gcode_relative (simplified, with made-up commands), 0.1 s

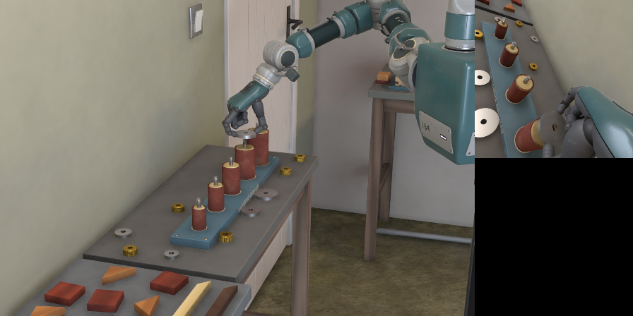R 395 -415 128, 0 0 -100, 99 17 0, 31, tips 15 15 109, 16 77 108, 6 45 63, -10 42 56, -22 41 51. Base. Camera 896 1414 752, -24 -91 -34, -97 25 0

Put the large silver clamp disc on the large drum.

G91 G1 X0.1 Y-0.3 Z-1.6 A-0.3 B0.7 C0.0 S15.3
